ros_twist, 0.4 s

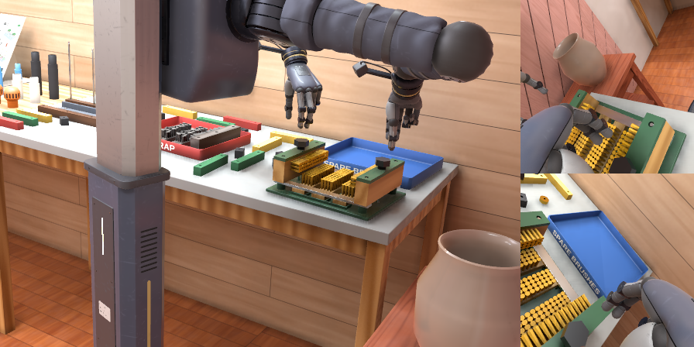R 440 -247 173, 0 0 -100, 82 57 0, 71, tips 15 4 124, 24 89 125, 6 89 125, -10 41 64, -22 40 58. L 384 7 173, 0 0 -100, 35 94 0, 70, tips 15 -4 124, 23 -89 125, 6 -89 125, -10 -41 64, -22 -40 58. Base. Camera -775 -1063 561, 66 68 -32, 73 -68 6

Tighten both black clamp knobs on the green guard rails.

right_twist: {linear: {x: -0.004, y: -0.201, z: 0.075}, angular: {x: -0.01, y: 0.01, z: 0.79}}
right_gripper: {position: 0.070}
right_thumb: {thumb_x: 0.000, thumb_y: 0.000, thumb_z: 0.000}
right_index: {index_x: 0.000, index_y: 0.000, index_z: 0.000}
right_middle: {middle_x: 0.000, middle_y: 0.000, middle_z: 0.000}
right_ring: {ring_x: 0.000, ring_y: 0.000, ring_z: 0.004}
right_little: {little_x: 0.000, little_y: 0.000, little_z: 0.000}
left_twist: {linear: {x: -0.083, y: 0.180, z: 0.078}, angular: {x: 0.00, y: 0.00, z: 0.00}}
left_gripper: {position: 0.071}
left_thumb: {thumb_x: 0.000, thumb_y: 0.000, thumb_z: 0.000}
left_index: {index_x: 0.000, index_y: 0.000, index_z: 0.000}
left_middle: {middle_x: 0.000, middle_y: 0.000, middle_z: 0.000}
left_ring: {ring_x: 0.000, ring_y: 0.002, ring_z: 0.005}
left_little: {little_x: -0.001, little_y: 0.000, little_z: 0.003}
cmd_vel: {linear: {x: 0.000, y: 0.000}, angular: {z: 0.000}}
